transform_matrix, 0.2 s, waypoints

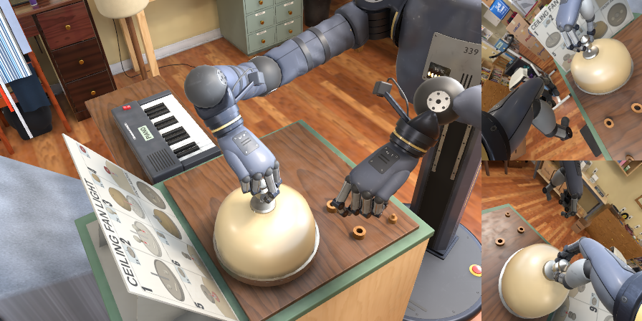R 617 -132 182, -1 0 -100, 9 100 0, 16, tips 15 29 124, 25 61 126, 7 61 125, -10 43 56, -22 41 51. L 540 40 184, 0 0 -100, -94 34 0, 32, tips 16 -14 108, 16 -79 109, 6 -44 74, -10 -40 66, -21 -39 60. Camera 1018 266 778, -49 -55 -67, -68 73 -9
right matrix: -0.996 0.086 -0.007 0.617 0.086 0.996 0.002 -0.132 0.007 0.001 -1.000 0.182; gripper: 0.016; thumb: 0.015 0.029 0.124; index: 0.025 0.061 0.126; middle: 0.007 0.061 0.125; ring: -0.010 0.043 0.056; little: -0.022 0.041 0.051
left matrix: -0.338 -0.941 -0.001 0.540 -0.941 0.338 -0.002 0.040 0.002 0.000 -1.000 0.184; gripper: 0.032; thumb: 0.016 -0.014 0.108; index: 0.016 -0.079 0.109; middle: 0.006 -0.044 0.074; ring: -0.010 -0.040 0.066; little: -0.021 -0.039 0.060

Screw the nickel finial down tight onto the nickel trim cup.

right matrix: -0.996 0.086 -0.006 0.617 0.086 0.996 0.002 -0.132 0.006 0.001 -1.000 0.176; gripper: 0.001; thumb: 0.017 0.043 0.120; index: 0.023 0.052 0.123; middle: 0.007 0.056 0.123; ring: -0.010 0.042 0.056; little: -0.021 0.041 0.051
left matrix: -0.347 -0.938 -0.005 0.540 -0.938 0.347 0.004 0.040 -0.002 0.006 -1.000 0.184; little: -0.021 -0.039 0.059
